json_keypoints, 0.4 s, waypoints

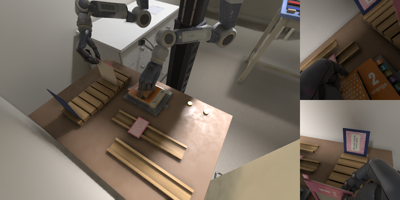R 467 -166 148, -10 58 -81, 99 10 -4, 2, tips 15 36 125, 24 53 126, 6 53 126, -10 40 66, -22 39 60. L 392 82 62, 1 0 -100, -99 -11 -1, 59, tips 15 3 125, 15 -98 126, 6 -44 68, -10 -41 61, -21 -40 55. Base. Camera 742 383 571, -48 -38 -79, -64 77 1
{"right": {"points": [478.7, -235.7, 245.6, 456.1, -167.3, 148.9, 478.3, -165.0, 147.9], "thumb": [15.2, 36.0, 125.1], "index": [24.0, 53.2, 126.3], "middle": [6.3, 53.5, 126.4], "ring": [-10.0, 40.3, 66.2], "little": [-21.6, 39.5, 59.7]}, "left": {"points": [390.8, 81.2, 182.3, 353.3, 77.6, 61.8, 431.7, 86.0, 62.9], "thumb": [14.7, 2.9, 124.6], "index": [14.8, -98.1, 125.5], "middle": [6.2, -43.7, 68.5], "ring": [-9.9, -40.9, 61.3], "little": [-21.0, -40.2, 55.4]}, "base": [0.0, 0.0, 0.000]}

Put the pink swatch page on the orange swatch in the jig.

{"right": {"points": [478.5, -235.5, 245.3, 456.9, -167.1, 148.5, 477.0, -165.0, 147.7], "thumb": [17.3, 59.3, 115.9], "index": [21.9, 44.9, 122.1], "middle": [5.3, 44.5, 120.6], "ring": [-10.0, 40.3, 62.1], "little": [-20.1, 39.5, 55.4]}, "left": {"points": [391.0, 82.0, 181.9, 351.7, 78.1, 61.3, 433.9, 86.9, 62.5], "thumb": [14.7, 5.6, 124.5], "index": [14.8, -100.1, 125.5], "middle": [6.2, -43.7, 72.5], "ring": [-9.9, -39.9, 64.3], "little": [-21.0, -39.2, 57.4]}}
